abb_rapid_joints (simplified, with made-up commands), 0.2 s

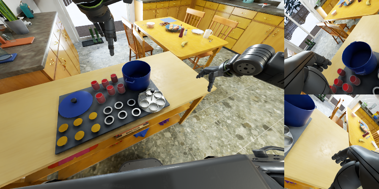R joints 13 96 -9 127 76 -63 39, 436 -358 236, -4 -1 -100, 100 2 -4, 81, tips 13 -10 103, 18 89 104, 3 90 105, -11 90 102, -24 88 86. L joints 149 25 -117 106 106 -69 73, 472 47 429, 0 0 -100, -100 0 0, 81, tips 13 10 103, 18 -89 104, 3 -90 105, -11 -90 102, -24 -88 86. Torso joints 719. Base. Camera 127 -11 583, 62 -7 -78, -12 -99 0
T_ROB_R: MoveAbsJ [13.5,96.0,-8.8,126.8,76.0,-62.6,39.4], v10, fine, tool0;
T_ROB_R: g_MoveTo 80.6;
T_ROB_R: Set_thumb [12.5,-10.4,103.3];
T_ROB_R: Set_index [17.7,89.0,104.3];
T_ROB_R: Set_middle [3.3,89.6,105.3];
T_ROB_R: Set_ring [-10.6,89.9,102.2];
T_ROB_R: Set_little [-23.7,87.9,85.8];
T_ROB_L: MoveAbsJ [149.4,24.7,-117.3,105.9,106.0,-68.6,73.3], v10, fine, tool0;
T_ROB_L: g_MoveTo 80.6;
T_ROB_L: Set_thumb [12.6,10.4,103.3];
T_ROB_L: Set_index [17.7,-89.0,104.3];
T_ROB_L: Set_middle [3.3,-89.5,105.2];
T_ROB_L: Set_ring [-10.5,-90.1,102.1];
T_ROB_L: Set_little [-23.7,-87.9,85.7];
Set_torso [719.4];
Set_base [0.0,0.0,0.0];

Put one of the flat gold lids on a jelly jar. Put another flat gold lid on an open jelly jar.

T_ROB_R: MoveAbsJ [14.3,77.5,-20.3,132.3,54.4,-67.8,42.4], v400, fine, tool0;
T_ROB_L: MoveAbsJ [149.5,24.8,-117.4,106.0,106.0,-68.5,73.3], v10, fine, tool0;
Set_base [0.0,-0.1,0.0];
